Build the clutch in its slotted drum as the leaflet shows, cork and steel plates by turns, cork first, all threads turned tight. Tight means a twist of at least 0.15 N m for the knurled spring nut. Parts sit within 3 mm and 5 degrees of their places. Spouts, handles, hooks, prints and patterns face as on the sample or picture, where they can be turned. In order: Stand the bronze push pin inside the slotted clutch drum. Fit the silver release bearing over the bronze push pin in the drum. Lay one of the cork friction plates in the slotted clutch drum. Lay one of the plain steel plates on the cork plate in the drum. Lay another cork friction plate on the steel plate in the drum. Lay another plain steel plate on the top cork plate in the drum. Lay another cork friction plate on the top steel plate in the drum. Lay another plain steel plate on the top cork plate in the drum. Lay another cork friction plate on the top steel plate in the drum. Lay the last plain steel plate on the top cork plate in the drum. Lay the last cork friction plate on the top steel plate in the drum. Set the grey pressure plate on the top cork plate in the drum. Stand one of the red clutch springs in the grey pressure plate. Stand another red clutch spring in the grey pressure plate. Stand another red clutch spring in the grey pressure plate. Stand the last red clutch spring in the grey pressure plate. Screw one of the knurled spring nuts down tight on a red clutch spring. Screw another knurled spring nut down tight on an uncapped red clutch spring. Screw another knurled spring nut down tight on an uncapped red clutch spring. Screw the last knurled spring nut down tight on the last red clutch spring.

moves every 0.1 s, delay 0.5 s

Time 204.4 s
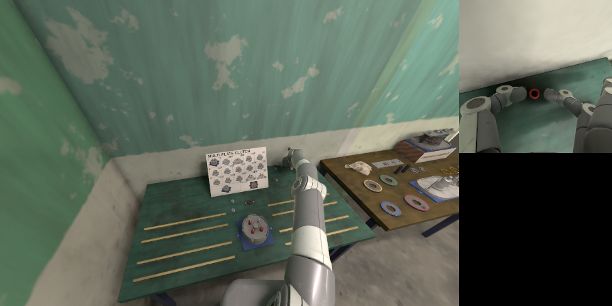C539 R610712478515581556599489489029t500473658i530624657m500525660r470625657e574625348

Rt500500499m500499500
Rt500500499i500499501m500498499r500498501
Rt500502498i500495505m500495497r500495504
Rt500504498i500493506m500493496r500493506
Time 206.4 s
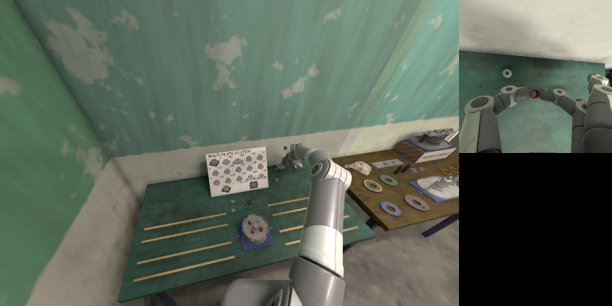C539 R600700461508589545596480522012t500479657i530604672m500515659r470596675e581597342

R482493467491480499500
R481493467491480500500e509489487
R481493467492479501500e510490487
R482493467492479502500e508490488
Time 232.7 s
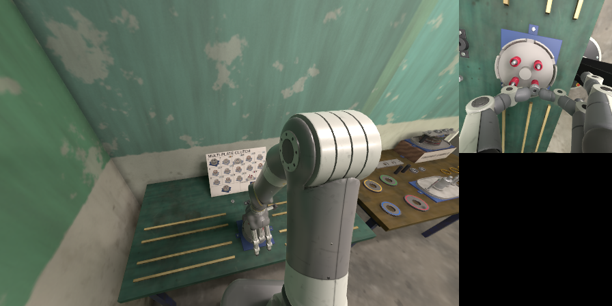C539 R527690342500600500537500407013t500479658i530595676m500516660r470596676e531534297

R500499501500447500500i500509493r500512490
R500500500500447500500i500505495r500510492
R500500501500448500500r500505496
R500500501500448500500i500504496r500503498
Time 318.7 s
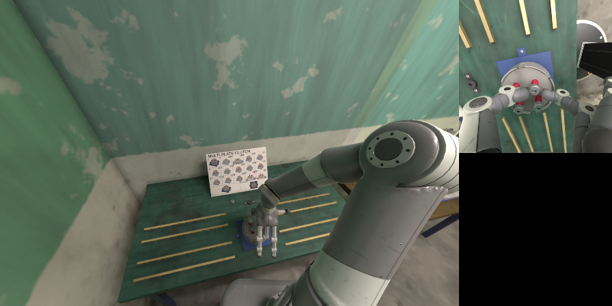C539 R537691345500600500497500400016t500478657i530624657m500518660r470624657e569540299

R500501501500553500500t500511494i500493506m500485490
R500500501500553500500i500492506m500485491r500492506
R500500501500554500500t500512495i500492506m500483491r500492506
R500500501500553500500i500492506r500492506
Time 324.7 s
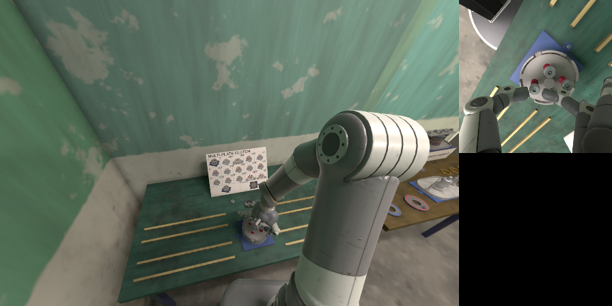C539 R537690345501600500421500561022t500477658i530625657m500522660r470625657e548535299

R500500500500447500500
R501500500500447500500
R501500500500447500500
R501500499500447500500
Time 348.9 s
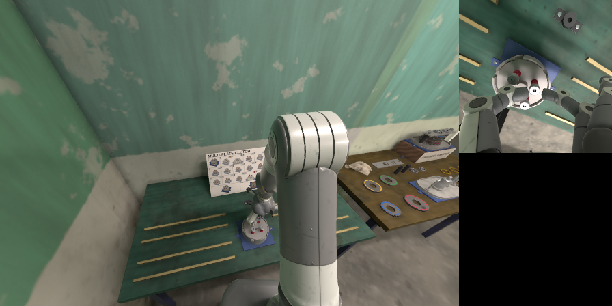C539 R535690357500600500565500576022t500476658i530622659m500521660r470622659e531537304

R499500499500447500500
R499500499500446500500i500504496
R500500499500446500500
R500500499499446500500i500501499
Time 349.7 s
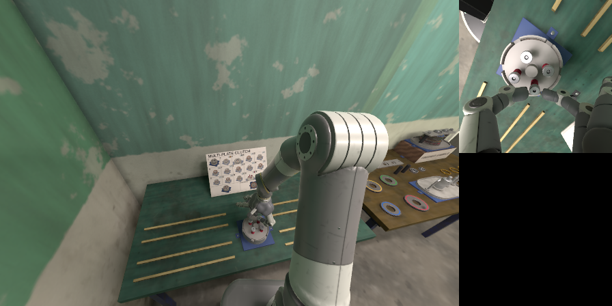C539 R535690356500600501418500558022t500476658i530624657m500521660r470624657e544537304

R501500499500446500500
R501500499500446500500
R500500500500447500500e513503500
R501500500500447500500
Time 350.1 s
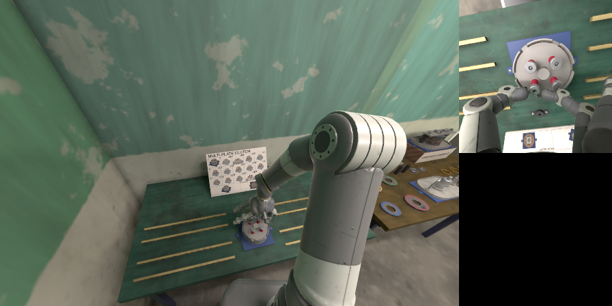C539 R535690356500600500401500489022t500476658i530625656m500521660r470624657e549538305

R501500500500450500500
R501500500500469500500
R500500500500490500500
hold
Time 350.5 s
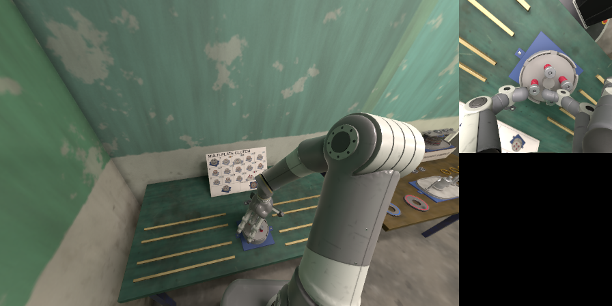C539 R535690356500600500441500419022t500476658i530625656m500521660r470624657e557539305

hold
R500501500t500505499m500496500
R500503500500501500500m500495500
R500502500500503500500t500505500
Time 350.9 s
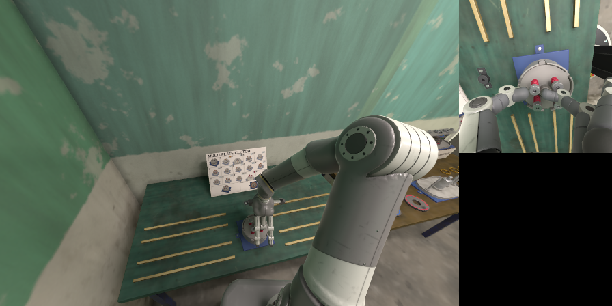C539 R535690356500600500505500400022t500476658i530625656m500521660r470624657e562541305

R500500500500508500500t500504500m500495500
R500500499500526500500t500499500m500500501
R500500499500545500500t500501498i500497503m500495497r500498502
R500501500500553500500i500495505m500496497r500496504
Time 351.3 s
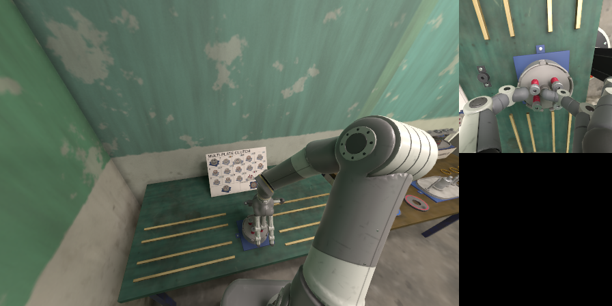C539 R535690356500600500506500400021t500476658i530625656m500520660r470624657e562541305

R500501500500554500500t500504498m500495497r500495504
R500500501500554500500r500493506
R500500501500554500500i500498502m500494498r500494505
R500500501500554500500t500504498i500497502r500494505
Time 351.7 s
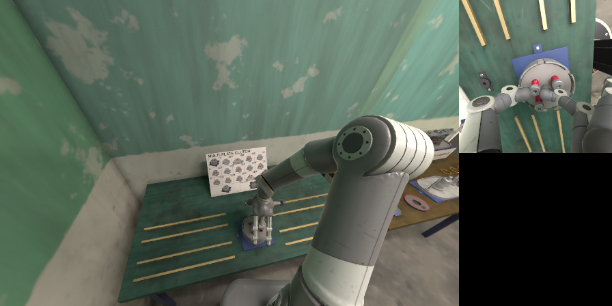C539 R535691356500600500486500401013t500480658i530625656m500517660r470624657e560541305

R500500501500553500500t500505498i500497502m500492497
R500500501500554500500
R500500501500554500500t500506497i500501500m500491496r500498501
R501500501500554500500i500502498m500490495r500498501
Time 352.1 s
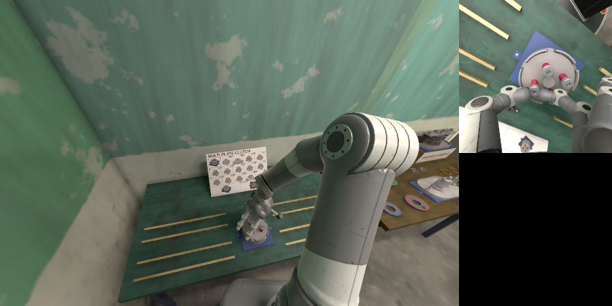C539 R535691356500600500418500443014t500479657i530621661m500516659r470619661e553539305

R501500501500554500500t500507497i500502499m500489495r500497502
R501500500500554500500t500507496i500498501m500488494r500495503
R501500500500553499500t500508496i500494504r500494504
R501500500500553499500t500509496m500487494r500495503
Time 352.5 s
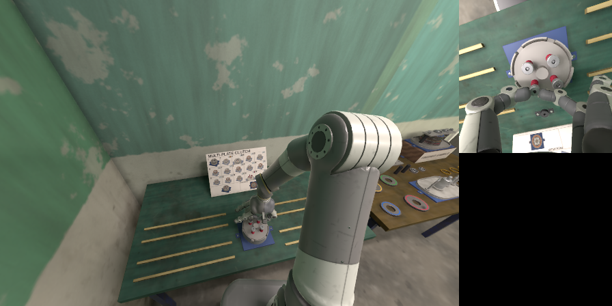C539 R535691356500600500402500522013t500480658i530613667m500516660r470614666e546538305

R501500500500554500500t500509495i500494504m500486493r500495503
R501500500500554500500i500494504m500485492r500496502
R501500500500554500500t500510495i500494503m500484492r500495502
R501500500500554500500t500511494i500496502m500484491r500495502
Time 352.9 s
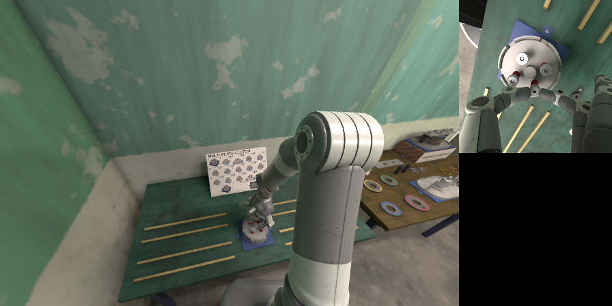C539 R535691357500600500450500587013t500480658i530614665m500516660r470610668e540538305

R501500499500554500500i500496502m500483491r500495502
R501501499500553499500i500494503m500483490r500496502
R501500499500553499500r500496502
R501500499500554500500
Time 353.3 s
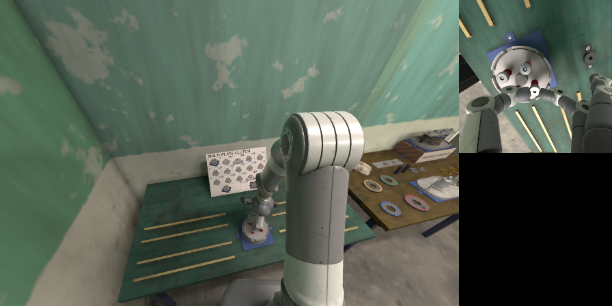C539 R535691357500600500540500592013t500480658i530606671m500516660r470604672e531538305

R500500499500554500500i500496502r500497501
R500500499500554499500
R500500499500554499500
R500500499500553500500
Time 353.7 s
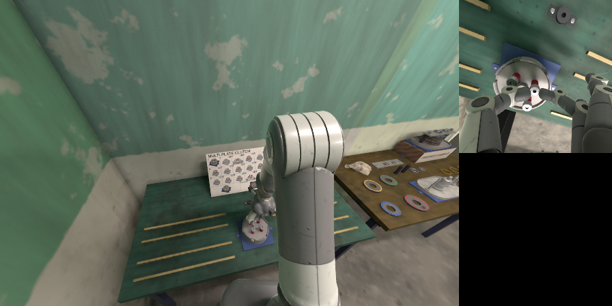C539 R535691356500600500591500542013t500480658i530601673m500516660r470599674e526538305

R500500500500553500500
R500500500500554500500
R500500500500550500500
R500500500500531500500
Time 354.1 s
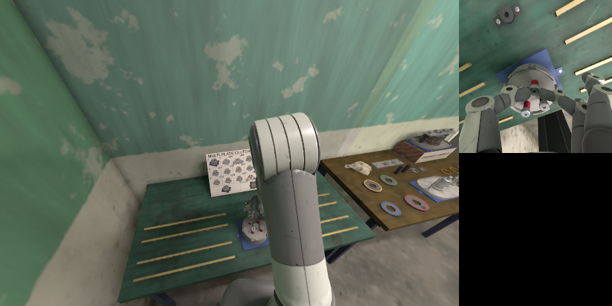C539 R535691356500600500592500461013t500480658i530596676m500516660r470595676e518539304

hold
hold
hold
R500499500t500506497m500491496
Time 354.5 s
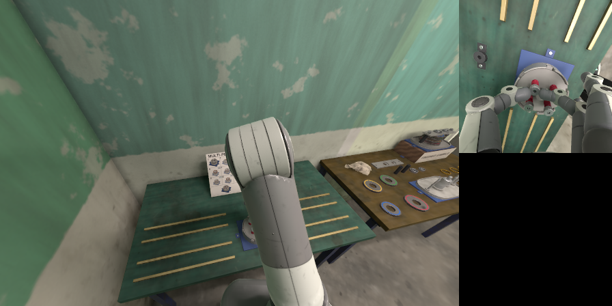C539 R535691356500600500524500403013t500480658i530595676m500516660r470594676e507543304

R500498500500499500500t500499500m500499500
R500497500500497500500t500498500m500501500
R500498500500492500500t500497500m500503500
R501499500500476500500t500495500m500505500
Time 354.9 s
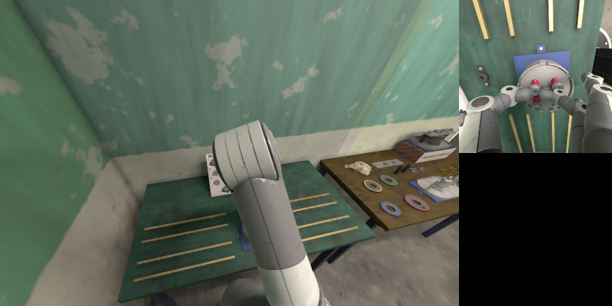C539 R535691356500600500507500400013t500480658i530595676m500516660r470594676e505543304

R501500500499458500500t500497500i500511494m500505500r500511495
R501500500499450500500t500499500i500517491r500520489
R500500501500449500500i500520487
R500500500500450500500i500516489r500515490
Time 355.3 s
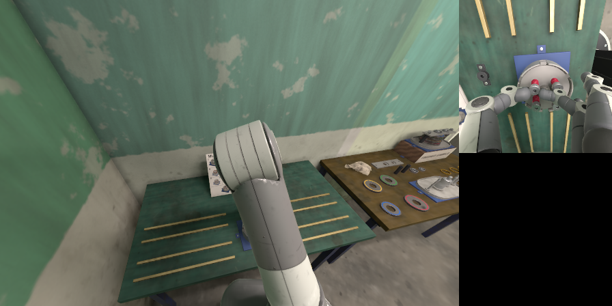C539 R535690356500600500510500401014t500479658i530595676m500516661r470594676e505543303

R501500500500450500500i500512491r500511492
R501500500500449501500i500509493r500509493
R500500501500449501500i500505495r500507495
R500500501500450500500
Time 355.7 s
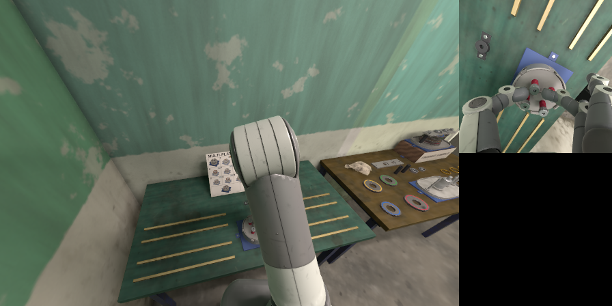C539 R535690356500600500567500426022t500476658i530608670m500521661r470607669e512541304

R500500500500450500500i500503497r500502498
R499500500500449500500i500503497
R500500501500449500500i500503497r500501499
R500500501500450500500i500503497r500505496
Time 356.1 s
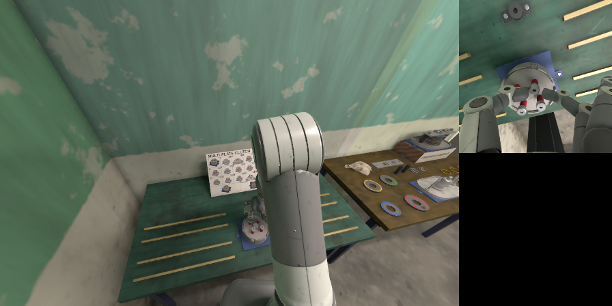C539 R536690356500600500600500494022t500476658i530623659m500521661r470621660e520539304

R499499500499450500500i500503497r500505496
R499499499499450500500i500506495r500502498
R499500500500449501500
R500501500500449501500i500505496
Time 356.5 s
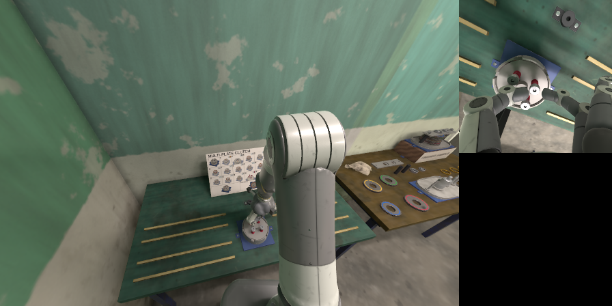C539 R535690356500600500575500566022t500476658i530620661m500521661r470621660e527538304

R500500500500450500500i500503497r500502498
R500500499500450500500r500503497
R499500499500450500500
R500500499500449500500
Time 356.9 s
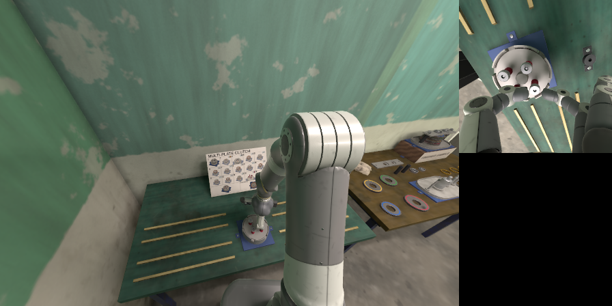C539 R535690357500600500507500600022t500476658i530620661m500521661r470624658e533537304

R500500500500449500500r500504496
R500500499500450500500
R500500499500450500500
R500500499500450500500
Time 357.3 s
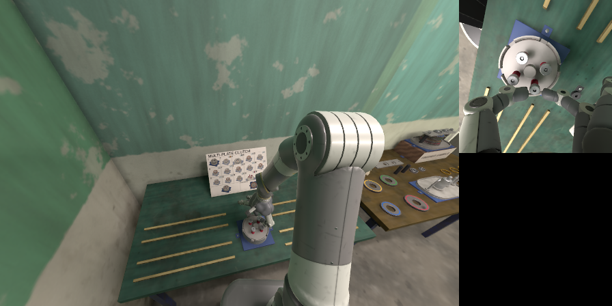C539 R535690356500600500435500576022t500476658i530624657m500521661r470622659e540537304

R500500500500449500500
R500500500500449500500
R501500500500450500500
R501500499500450500500
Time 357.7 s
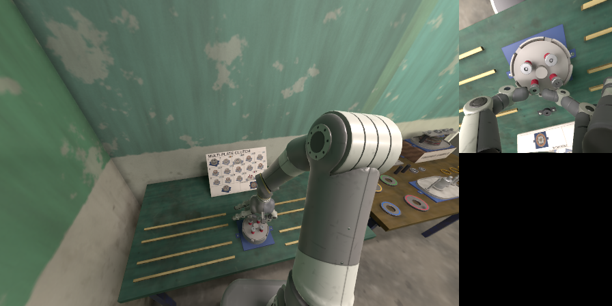C539 R535690356500600500400500498022t500476658i530625657m500521661r470622659e548538304

R500500500500449500500
R500500500500449500500
R501500500500453500500e512503501
R501500500500471500500
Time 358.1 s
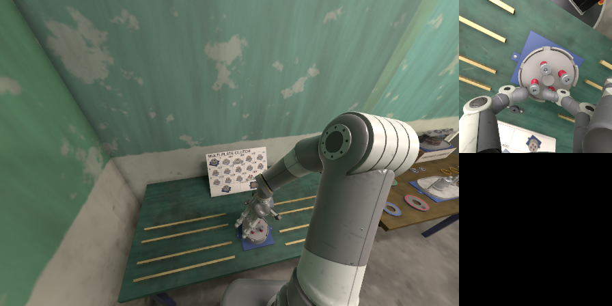C539 R535690356500600500424500435022t500476658i530625657m500521661r470622659e553539305

hold
hold
hold
R500501500t500505499m500494499r500503498
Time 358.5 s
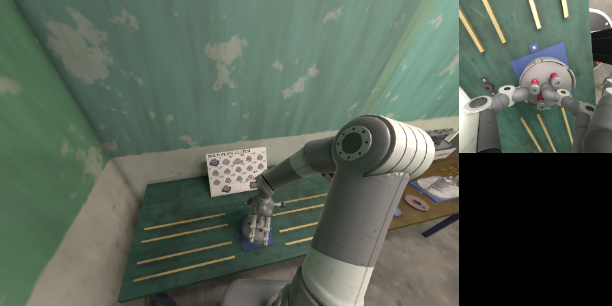C539 R535690356500600500491500400022t500476658i530625657m500521661r470622659e560540305

R500502500500501500500
R500502500500503500500t500505500
R500501500500507500500t500504500m500495500
R499500499500524500500t500500499m500498499
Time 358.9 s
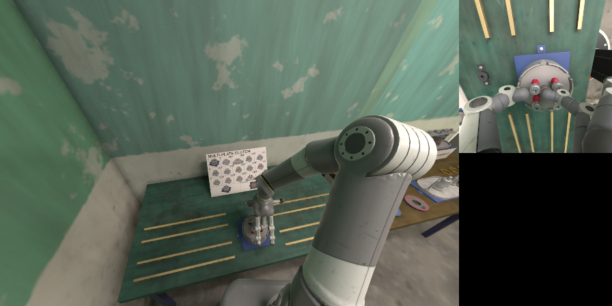C539 R535691356500600500508500400022t500476658i530625657m500521661r470622659e562541305

R499500499500542500500t500504497i500495504m500491496r500495504
R499501500500550500500t500508494i500493506m500486491r500493506
R499500500500551500500t500510494i500493506m500484491r500493506
R500500501500551500500t500511494i500492506m500483491r500492506
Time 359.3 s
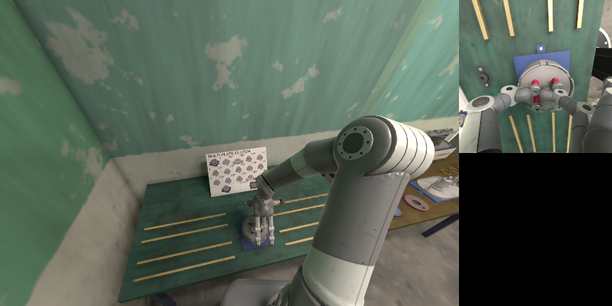C539 R535691356500600500504500400014t500480658i530625657m500517660r470624657e562541305

R500500501500551500500i500492506r500492506
R500500501500551500500i500492506r500492506
R500500501500551500500i500492505r500492505
R500500501500551500500i500492505r500492505
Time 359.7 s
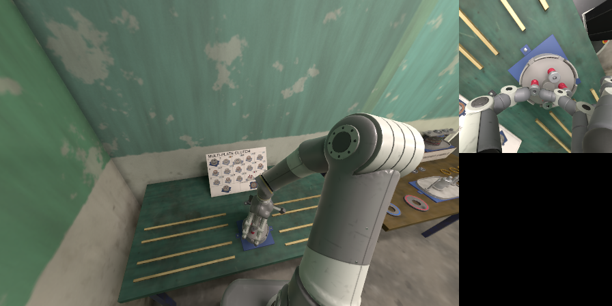C539 R535691356500600500445500416013t500479658i530620661m500516660r470620661e557540305

R500500501500550500500i500492505m500482490r500492505
R501500501500550500500i500492505r500492505
R501500501500551500500i500493504r500493504
R501500501500551500500
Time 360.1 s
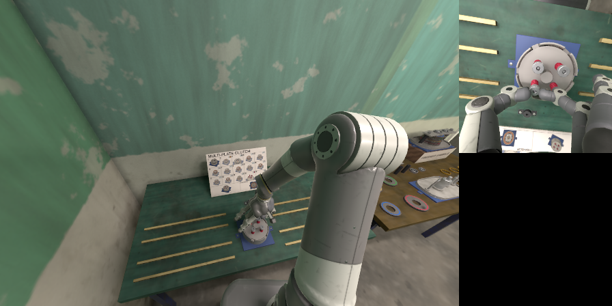C539 R535691356500600500402500480013t500480658i530611668m500516660r470611668e550538305

R501500500500550500500
R501500500500550500500
R501500500500551500500
R501500500500551500500
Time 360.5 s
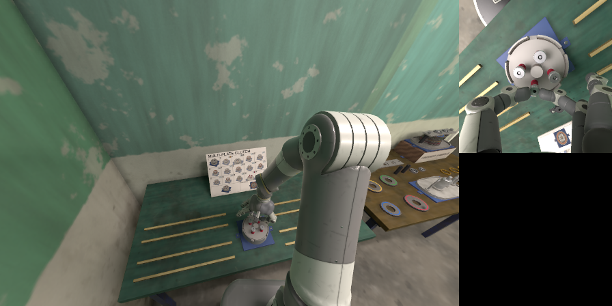C539 R535691356500600500416500555013t500480658i530602674m500516660r470601674e543538305

R501500500500550500500
R501500499500551500500
R501500499500551499500
R501500499500550499500
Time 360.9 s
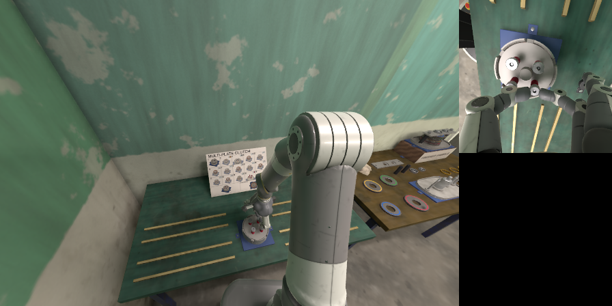C539 R535691357500600500479500598013t500479658i530599675m500516660r470598675e537538305

R501500499500551500500
R501500499500551500500
R500500499500550500500
R500500499500550500500
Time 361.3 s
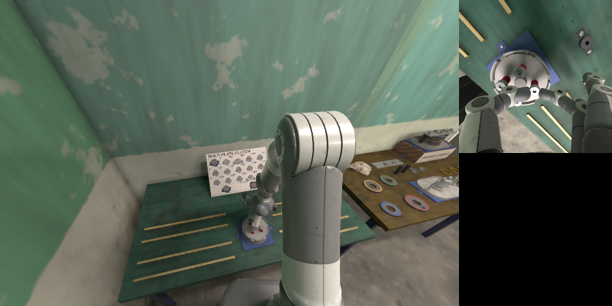C539 R535691357500600500554500584013t500479658i530598675m500516660r470598675e531538305

R500500499500551500500
R500500499500551499500
R500500499500550499500
R500500499500550500500
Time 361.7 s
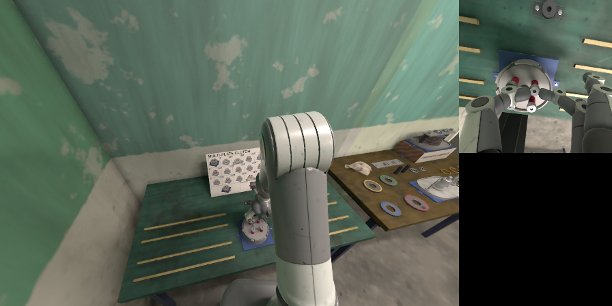C539 R535691356500600500598500522013t500479658i530598675m500516660r470598675e524539305

R500500500500551500500
R499500500500551500500
R499499500500547500500
R500499500500529500500
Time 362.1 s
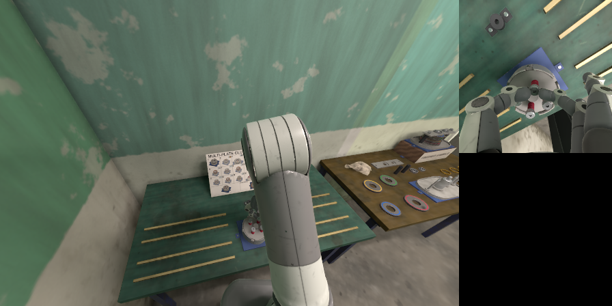C539 R535691356500600500585500447013t500479658i530598675m500516660r470598675e516540304

hold
hold
hold
hold
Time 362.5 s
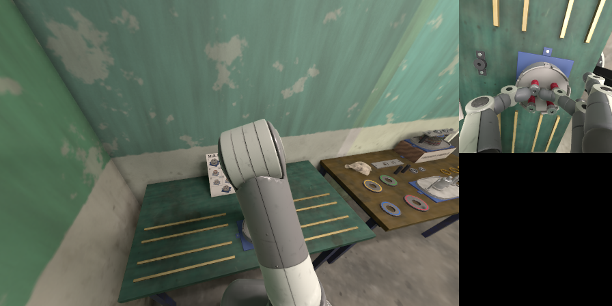C539 R535691356500600500523500403013t500479658i530598675m500516660r470598675e507543304

R500498500t500509495i500499500m500487492r500499500
R500497500500499500500t500503499m500495498
R500497500500497500500t500499500i500501500m500501500r500501500
R500497500500493500500t500497500i500501500m500502500r500501500
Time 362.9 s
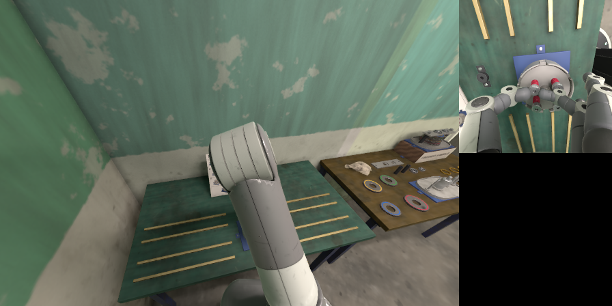C539 R535691356500600500507500400013t500479658i530598675m500516660r470598675e503544304

R501499500500476500500t500496500m500504500
R501500500500458500500t500496500i500506497m500506500r500506497
R501500500499450500500t500498500i500514491r500514491
R501500500499449500500t500500499i500519487m500502499r500519487
R500500501500449500500i500517488r500517488
